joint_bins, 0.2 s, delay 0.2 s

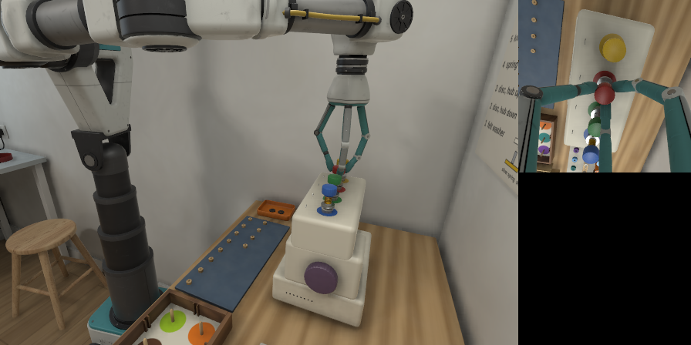R joints 94 19 -93 56 -86 90 -114, 667 -62 282, 0 0 -100, 87 -50 0, 22, tips 0 -17 199, 15 9 199, -14 10 199. Torso joints 422. Base. Camera 615 -671 500, -20 91 -36, 98 22 1

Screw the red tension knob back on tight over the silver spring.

129 128 127 128 129 127 213 10 128 128 128 128 128 128 128 128 128 128 128 128 128
